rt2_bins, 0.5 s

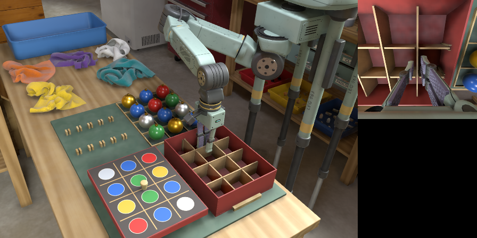R 559 115 65, 0 -1 -100, 1 -100 1, 16. Base. Camera 1076 776 751, -43 -69 -58, -86 52 2

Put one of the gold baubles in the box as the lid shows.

0 131 82 171 128 128 128 208 128 128 128
